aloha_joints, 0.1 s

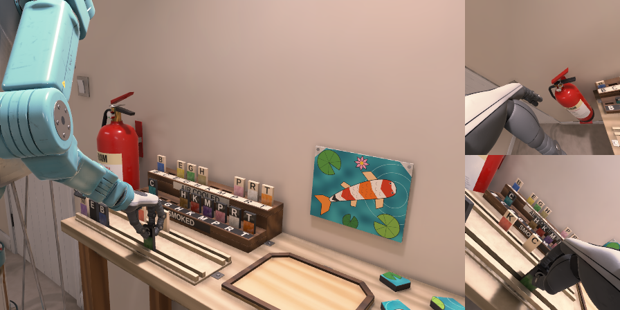R joints -54 11 0 116 -53 -34 84, 154 -348 58, 18 -12 -98, 81 -55 21, 5, tips 15 36 124, 21 55 126, 4 56 125. L joints 120 9 -107 111 76 -76 105, 409 -20 442, 0 0 -100, -100 0 0, 96, tips 15 12 123, 21 -106 124, 4 -106 125. Torso joints 540. Base. Camera -699 -619 489, 96 8 -26, 9 -100 3
[2.095, 0.161, -1.872, 1.940, 1.322, -1.323, 1.831, 1.00, 0.015, 0.012, 0.123, 0.021, -0.106, 0.124, 0.004, -0.106, 0.125, -0.945, 0.192, 0.001, 2.017, -0.918, -0.590, 1.458, 0.05, 0.015, 0.036, 0.124, 0.021, 0.055, 0.126, 0.004, 0.056, 0.125, 0.540, 0.000, 0.000, 0.000]

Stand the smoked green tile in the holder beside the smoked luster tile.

[2.095, 0.160, -1.872, 1.939, 1.323, -1.323, 1.830, 1.00, 0.015, 0.012, 0.123, 0.021, -0.106, 0.124, 0.004, -0.106, 0.125, -0.958, 0.206, -0.004, 2.046, -0.903, -0.610, 1.452, 0.00, 0.017, 0.053, 0.119, 0.020, 0.043, 0.122, 0.005, 0.052, 0.123, 0.539, 0.000, 0.000, 0.000]
